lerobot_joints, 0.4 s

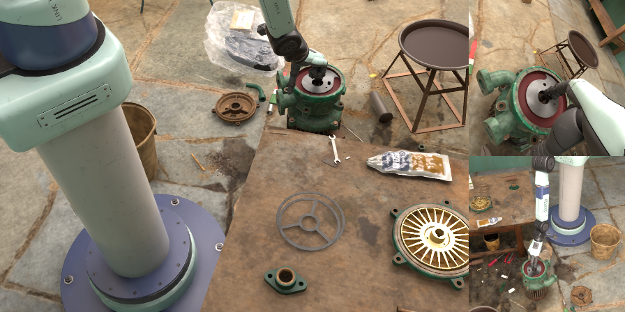R joints 0 102 9 57 17 -14 -30, 624 68 333, -5 -4 -100, 99 11 -5, 96, tips 15 -12 123, 24 106 124, 6 104 126, -10 40 65, -21 39 60. Camera -54 -648 1187, 32 55 -77, 82 -57 -6
{"j1.pos": 0.4, "j2.pos": 102.4, "j3.pos": 9.3, "j4.pos": 57.4, "j5.pos": 17.3, "j6.pos": -14.4, "j7.pos": -29.9, "grip.pos": 100, "thumb_x.pos": 15.2, "thumb_y.pos": -12.2, "thumb_z.pos": 122.8, "index_x.pos": 23.9, "index_y.pos": 106.2, "index_z.pos": 124.2, "middle_x.pos": 6.3, "middle_y.pos": 104.1, "middle_z.pos": 125.6, "ring_x.pos": -9.7, "ring_y.pos": 40.5, "ring_z.pos": 65.5, "little_x.pos": -21.4, "little_y.pos": 39.3, "little_z.pos": 59.6}

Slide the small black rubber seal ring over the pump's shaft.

{"j1.pos": 0.0, "j2.pos": 100.6, "j3.pos": 8.6, "j4.pos": 58.6, "j5.pos": 18.2, "j6.pos": -13.5, "j7.pos": -29.8, "grip.pos": 74, "thumb_x.pos": 15.2, "thumb_y.pos": 4.8, "thumb_z.pos": 123.8, "index_x.pos": 23.9, "index_y.pos": 91.3, "index_z.pos": 125.8, "middle_x.pos": 6.2, "middle_y.pos": 89.9, "middle_z.pos": 125.6, "ring_x.pos": -9.8, "ring_y.pos": 40.4, "ring_z.pos": 65.6, "little_x.pos": -21.2, "little_y.pos": 39.3, "little_z.pos": 59.7}
